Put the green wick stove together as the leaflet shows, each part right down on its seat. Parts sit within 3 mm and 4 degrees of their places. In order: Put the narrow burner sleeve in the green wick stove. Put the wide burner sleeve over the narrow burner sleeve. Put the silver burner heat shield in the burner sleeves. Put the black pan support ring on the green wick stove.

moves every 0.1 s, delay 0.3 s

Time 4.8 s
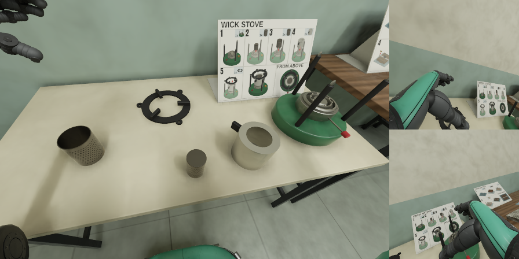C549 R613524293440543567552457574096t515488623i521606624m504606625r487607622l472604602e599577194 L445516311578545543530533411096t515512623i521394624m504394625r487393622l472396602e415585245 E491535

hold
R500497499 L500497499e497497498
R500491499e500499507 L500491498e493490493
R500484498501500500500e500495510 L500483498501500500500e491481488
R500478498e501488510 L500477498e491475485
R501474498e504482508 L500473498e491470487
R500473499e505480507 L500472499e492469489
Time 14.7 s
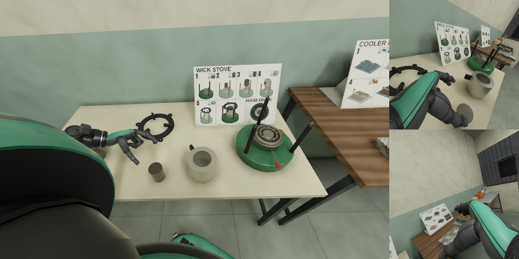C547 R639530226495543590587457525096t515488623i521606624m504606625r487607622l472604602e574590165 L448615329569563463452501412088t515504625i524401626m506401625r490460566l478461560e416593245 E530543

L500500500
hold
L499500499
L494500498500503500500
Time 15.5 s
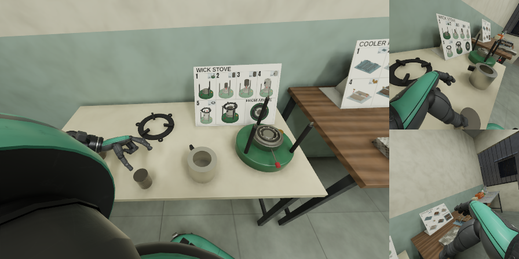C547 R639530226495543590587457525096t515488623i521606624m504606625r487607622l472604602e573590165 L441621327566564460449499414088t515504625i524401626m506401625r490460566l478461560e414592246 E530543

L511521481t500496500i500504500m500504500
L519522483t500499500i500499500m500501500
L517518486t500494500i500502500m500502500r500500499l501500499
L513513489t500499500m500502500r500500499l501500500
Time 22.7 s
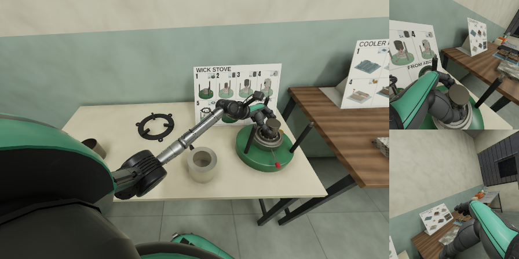C547 R639530226495543590587457525096t515488623i521606624m504606625r487607622l472604602e573590165 L571609354566565463452500412052t516488625i524421626m506421625r490458556l478458551e462590297 E530543

Lt500505500l501501503
L499498501t500501500r500500503l501502506
L493493504r500500502l501501504
L486486507r500500502l500501504
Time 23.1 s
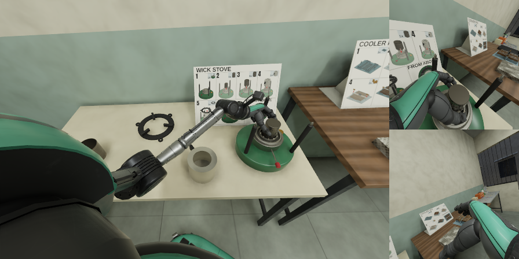C547 R639530226495543590587457525096t515488623i521606624m504606625r487607622l472604602e573590165 L571609354566565463452500412073t515497625i524410626m506410626r490460560l478459553e462590297 E530543

L478480511500499500500r500500502l500500502
L472476515500498500500t500504500i500497500m500496500r500500502l500500502
L464480518500496500500t500509500i500492500m500491500r500500502
L458486519500492500500t500514499i499490500m500486500
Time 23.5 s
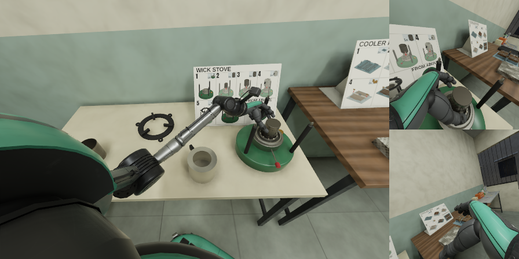C547 R639530226495543590587457525096t515488623i521606624m504606625r487607622l472604602e573590165 L567605356566565464452500412074t515498625i524408626m506409625r490460563l479461558e460590298 E530543

L453495519500488500500i499492499
L450502518500485500500i500494499
L448506516499484499500i500497499
L447506513500484499500
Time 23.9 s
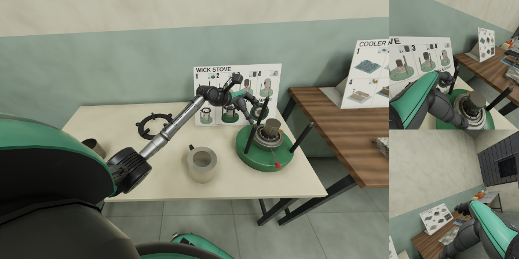C547 R639530226495543590587457525096t515488623i521606624m504606625r487607622l472604602e573590165 L552598363570565470460500408095t515509624i524399626m506398626r490460565l478461560e451590299 E530543

L446506509500485500500
L445506505500485500500
L445506501500486500500
L445506497500486500500
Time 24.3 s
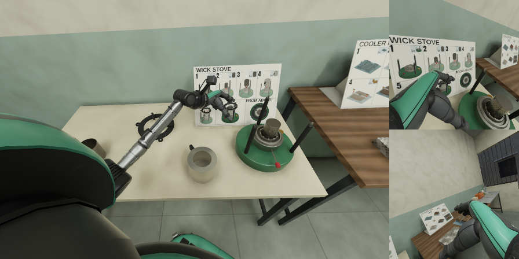C547 R639530226495543590587457525096t515488623i521606624m504606625r487607622l472604602e573590165 L530600370575565487482500402096t515512623i524395625m506394626r490460566l478461560e438593292 E530543

L445506493500486500500
L446506491500487500500
L446505489499488500500
L446505488499488500500
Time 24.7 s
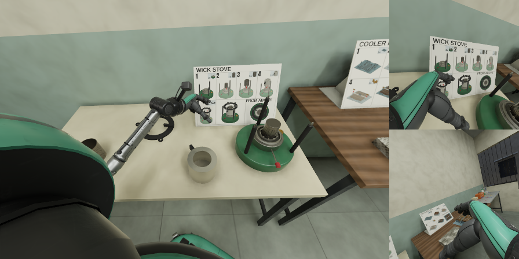C547 R639530226495543590587457525096t515488623i521606624m504606625r487607622l472604602e574590165 L507602371576565503503501400096t515512623i524395624m506394626r490460566l478461560e425594279 E530543

L446506487500487500500
L446506487500487500500
L446506487500488500500
L447506486500488500500
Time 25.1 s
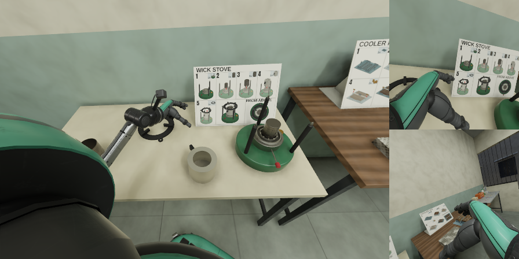C547 R639530226495543590587457525096t515488623i521606624m504606625r487607622l472604602e574590165 L484604367574565517522500402096t515512623i524395624m506394626r490460566l478461560e416594263 E530543

L447506485500488500500
L446506485500488499500
L446505485499489499500
L447505484499489500500
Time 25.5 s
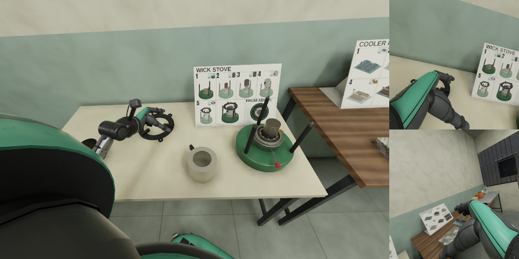C547 R639530226495543590587457525096t515488623i521606624m504606625r487607622l472604602e574590165 L461606361570565530539501408096t515512623i524395624m506394626r490460566l478461560e413591246 E530543

L447505484500488500500
L447506483500488500500
L448505483500489500500
L448505483500489500500e497484478
